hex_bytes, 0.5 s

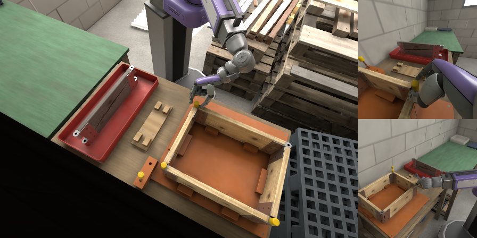R 94 611 398, -25 76 -60, -92 2 40, 14, tips 16 24 122, 16 72 123, 7 33 76, -8 30 70, -18 31 61. Base. Camera 745, 3 88 47, 100 -3 0

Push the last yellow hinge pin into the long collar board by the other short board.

A5A8727498108227A7D5D8008008007F48008007F381A84C7FA8118457FB817828800800800
